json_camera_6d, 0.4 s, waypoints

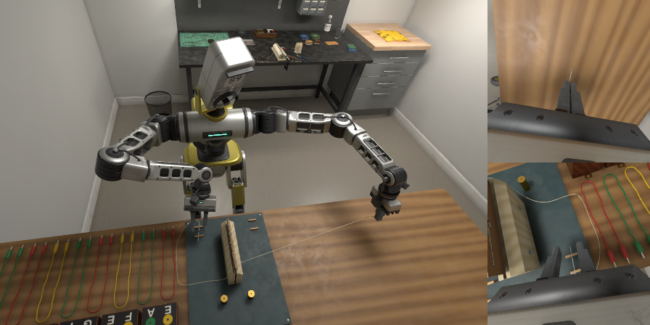R -166 241 980, -10 98 17, -99 -7 -14, 30. L 527 213 1044, 5 79 61, 19 59 -79, 0. Base. Camera 1808, 7 -69 -72
{"right": {"position": [-0.166, 0.241, 0.980], "rotation": [0.129, 0.186, -0.974, -0.987, -0.071, -0.144], "gripper": 0.030}, "left": {"position": [0.527, 0.213, 1.044], "rotation": [0.980, -0.154, 0.122, 0.191, 0.588, -0.786], "gripper": 0.000}, "base": [0.000, 0.000, 0.000]}

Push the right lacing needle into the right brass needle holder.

{"right": {"position": [-0.167, 0.245, 0.993], "rotation": [0.127, 0.185, -0.974, -0.987, -0.073, -0.142], "gripper": 0.030}, "left": {"position": [0.527, 0.213, 1.044], "rotation": [0.980, -0.155, 0.122, 0.191, 0.588, -0.786], "gripper": 0.000}, "base": [0.000, 0.000, 0.000]}
